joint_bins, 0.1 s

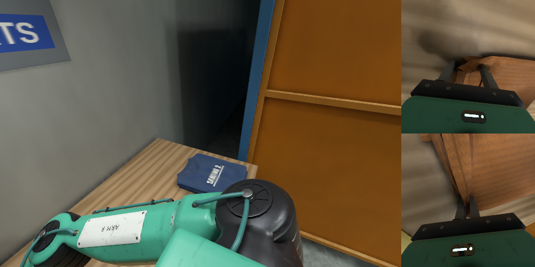R joints 69 -12 -111 82 -106 90 101, 385 132 824, 1 -32 -95, -1 -95 32, 9. L joints 69 34 -99 90 76 -63 -121, 573 141 818, -1 -14 -99, -1 -99 14, 63. Torso joints 729. Base. Head -66 32. Camera 92 -80 1543, 35 -78 -52, -91 -41 0

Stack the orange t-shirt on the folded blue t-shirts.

128 128 128 128 128 128 128 11 128 128 128 128 129 128 128 129 128 128 128 128 128 128
